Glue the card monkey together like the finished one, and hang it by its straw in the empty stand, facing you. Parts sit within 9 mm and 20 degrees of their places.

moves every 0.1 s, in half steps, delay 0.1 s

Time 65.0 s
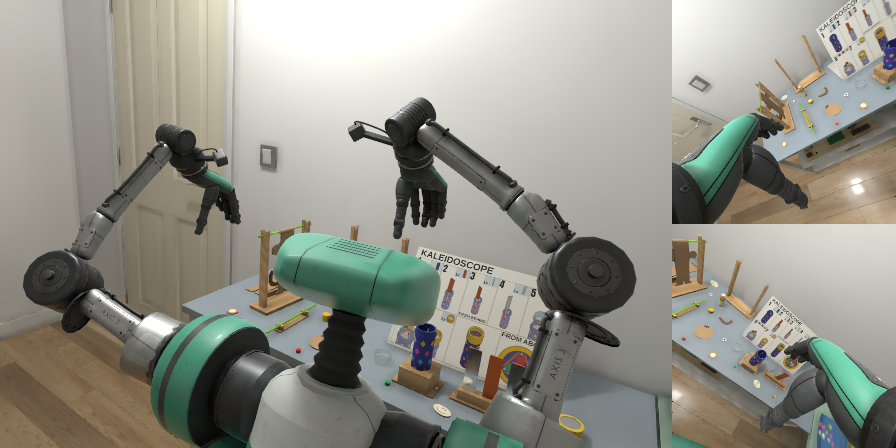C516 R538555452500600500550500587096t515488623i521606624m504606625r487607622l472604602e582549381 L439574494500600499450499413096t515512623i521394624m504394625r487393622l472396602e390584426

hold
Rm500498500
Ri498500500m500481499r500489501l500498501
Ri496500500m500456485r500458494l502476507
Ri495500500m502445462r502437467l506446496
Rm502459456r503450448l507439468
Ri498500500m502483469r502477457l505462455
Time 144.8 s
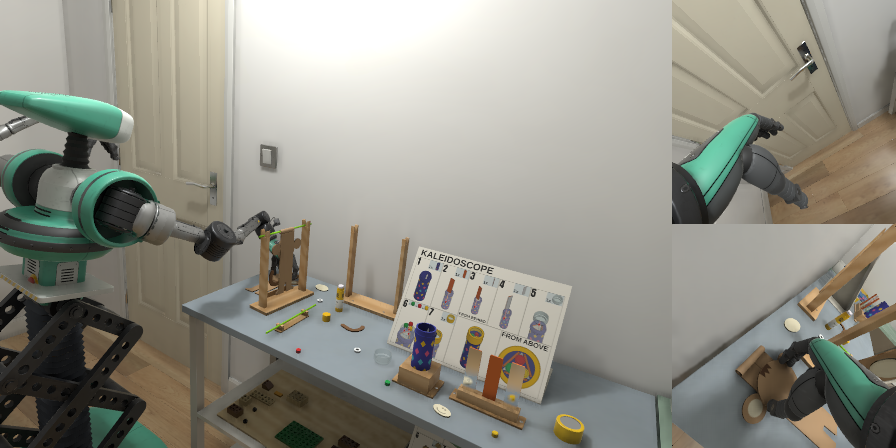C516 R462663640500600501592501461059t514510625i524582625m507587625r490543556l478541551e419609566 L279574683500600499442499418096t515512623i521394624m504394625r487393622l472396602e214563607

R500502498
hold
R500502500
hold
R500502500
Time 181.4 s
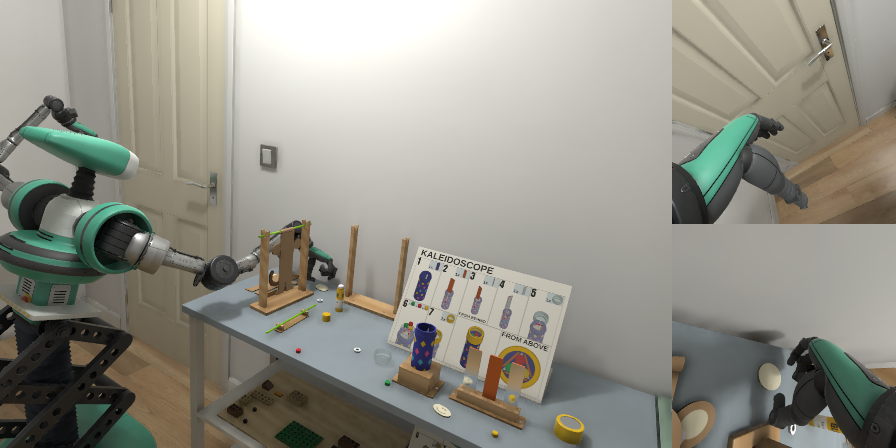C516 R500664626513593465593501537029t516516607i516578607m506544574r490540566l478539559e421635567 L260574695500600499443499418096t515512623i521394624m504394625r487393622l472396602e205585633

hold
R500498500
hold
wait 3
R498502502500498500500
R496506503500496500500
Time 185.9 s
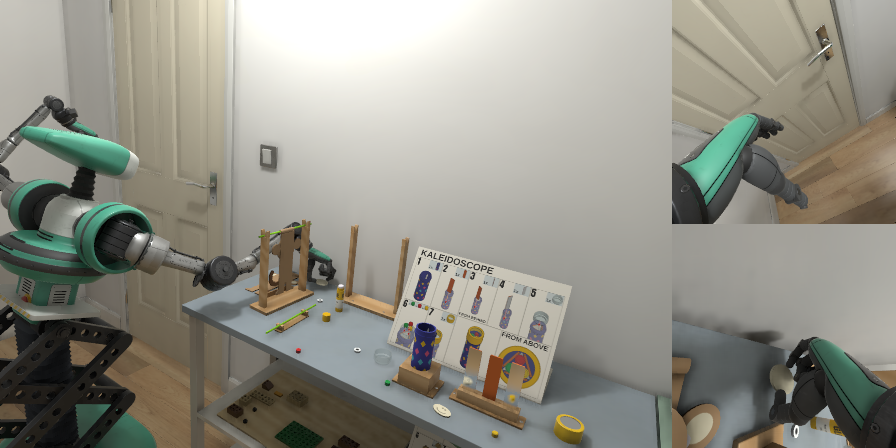C516 R498660628515593465592500538020t516522606i517571607m507544568r490542560l478541554e421634568 L260574695500600499443499418096t515512623i521394624m504394625r487393622l472396602e205585633

R474386513i500498500r500500501l501500501
R478382512t500499500i500500501m500500503r500499503l501499503
R487412507t501504500i501496501m500500507r500499506l500499505
R494462501r500499505
Ri501495500
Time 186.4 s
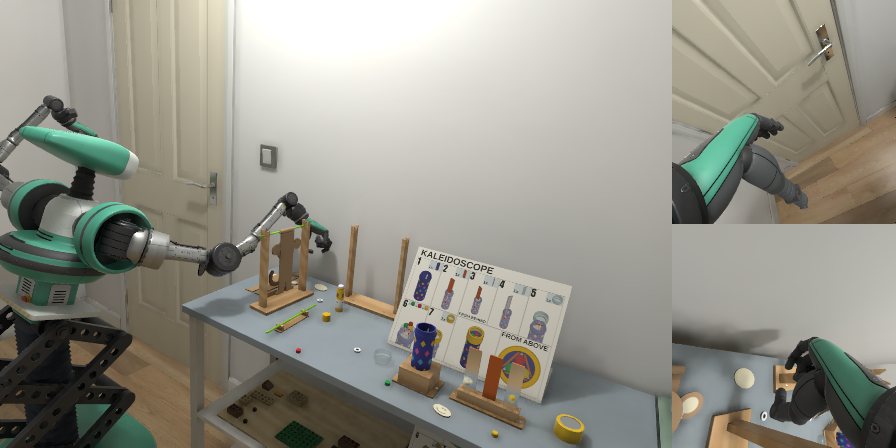C516 R494637630515593465592500538015t517525606i518567608m507544574r490541565l478539559e422626572 L260574695500600499443499418096t515512623i521394624m504394625r487393622l472396602e205585633

Rt500503500i500495500
R500498500i500495500
Rt500503500i500495500
Rt500503500i500495500
Rt500501500i500500501
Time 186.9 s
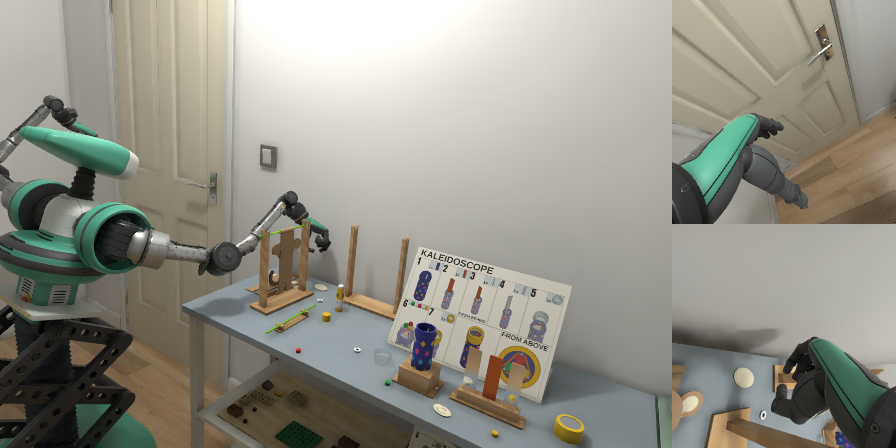C516 R494637630515593465592500538008t517529606i518560608m507544574r490540566l478539559e422625572 L260574695500600499443499418096t515512623i521394624m504394625r487393622l472396602e205585633

R502498498t500493501i499511500
R506496497t499488502i498517500
R509518494500502500500t498488501i498516499
R513554493500504500500t499492499i499509499
R515584491500504500500t499496499
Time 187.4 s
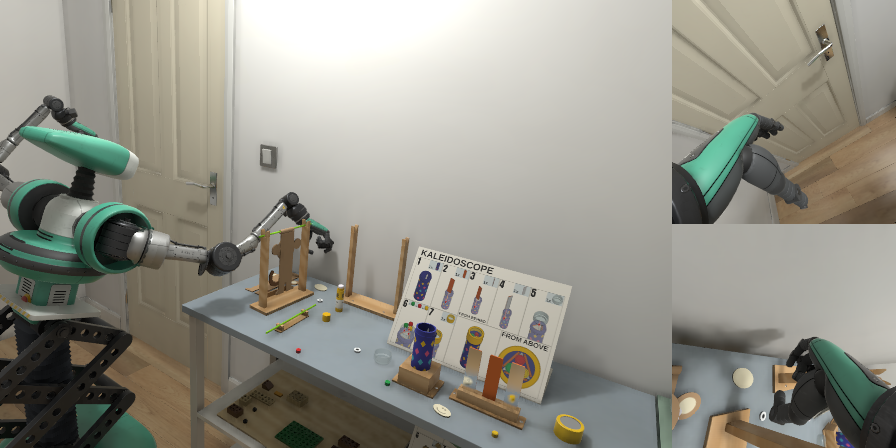C516 R495642630514593465593500537028t516518607i516577608m507544574r490540566l478539559e422627572 L260574695500600499443499418096t515512623i521394624m504394625r487393622l472396602e205585633

R519596490500504500500t500498499
R517592493
R511580494502502500500
R506562497502502500500
R504544497
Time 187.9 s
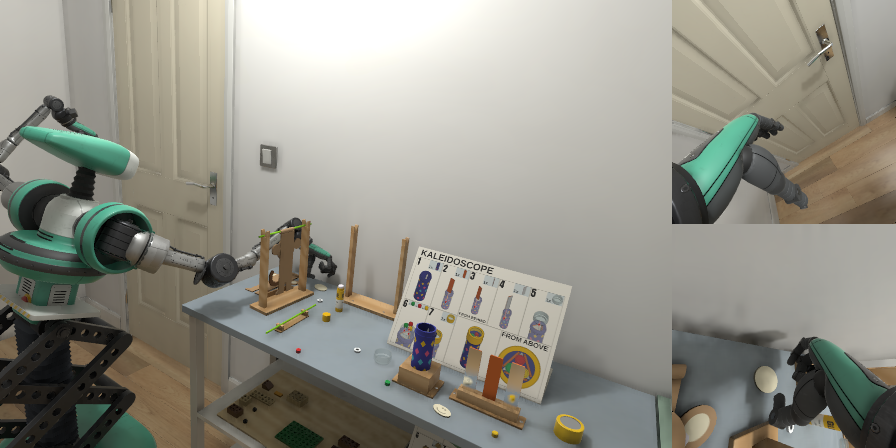C516 R499664628513593465594500535030t516516607i516578607m507544574r490540566l478539559e420635569 L260574695500600499443499418096t515512623i521394624m504394625r487393622l472396602e205585633

R500524500
R500508500
hold
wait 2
R500500500
R498504500500498500500
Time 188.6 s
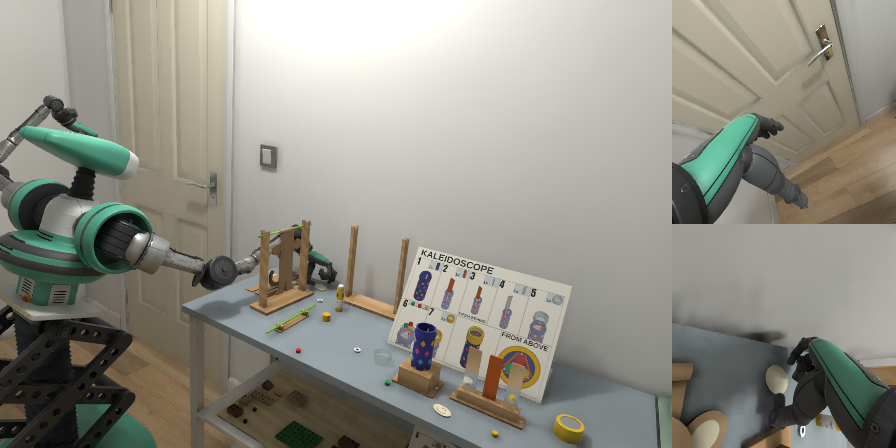C516 R499667628513593465594500535030t516516607i516578607m507544574r490540566l478539559e419636569 L260574695500600499443499418096t515512623i521394624m504394625r487393622l472396602e205585633

R498506500500496500500
R500508498
R500510498
R500508500
R500504500
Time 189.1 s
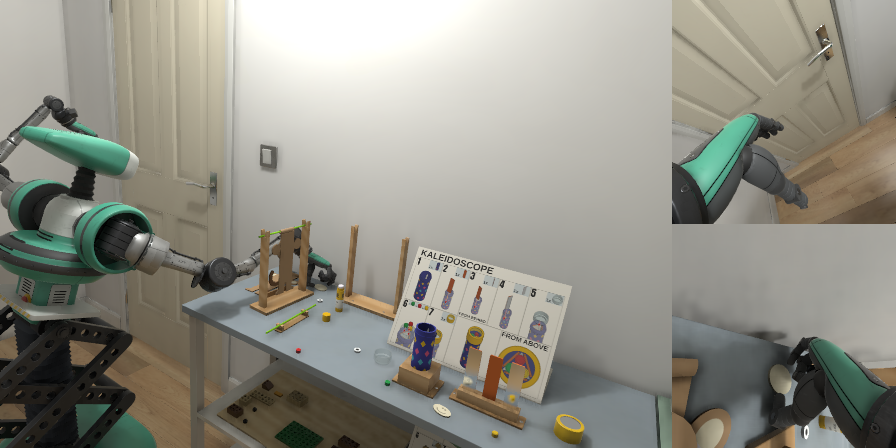C516 R499669628513593465593500536030t516516607i516578607m507544574r490540566l478539559e419637568 L260574695500600499443499418096t515512623i521394624m504394625r487393622l472396602e205585633

R500502500
R500504500
R500504500
R498504500
R498506500
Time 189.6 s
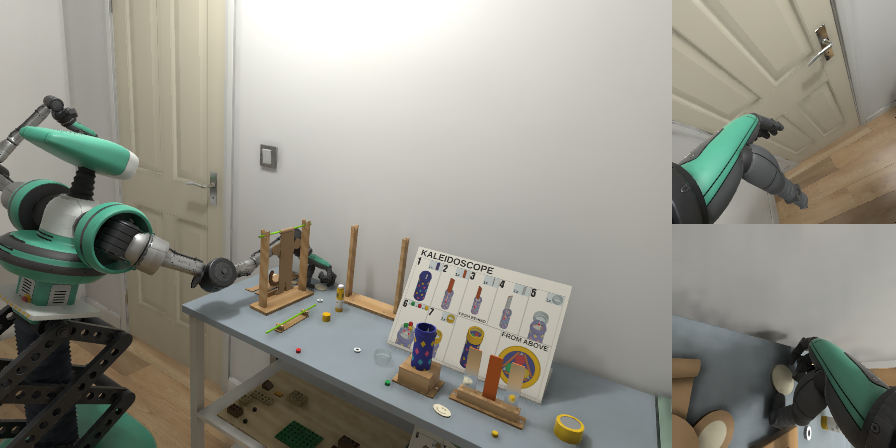C516 R499670628514593465593500536030t516516607i516578607m507544574r490540566l478539559e419637568 L260574695500600499443499418096t515512623i521394624m504394625r487393622l472396602e205585633

R500500500
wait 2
Rt501500500
hold
Ri500499501
Rt501504500i500496501
Rt501505499i501495500
Ri501495500
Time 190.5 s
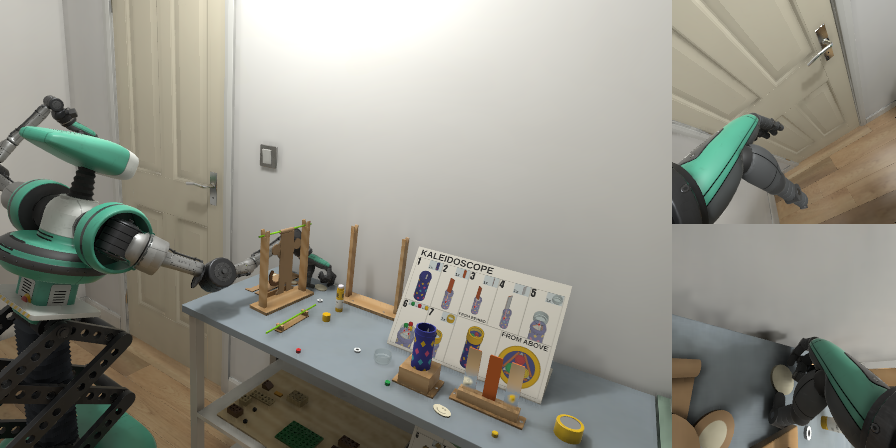C516 R499670628514593465593500536027t516518607i516576608m507544574r490540566l478539559e419637568 L260574695500600499443499418096t515512623i521394624m504394625r487393622l472396602e205585633

R500502498t500503500i500495500
Rt500502500i500495500
Rt500498500i500499500
Rt500501500i501497499m500500498r500500498l501500499
Rm500500497r500500497l501500497
Rt500503499i500497499m500500497
Rm500500497r500500497l500500498
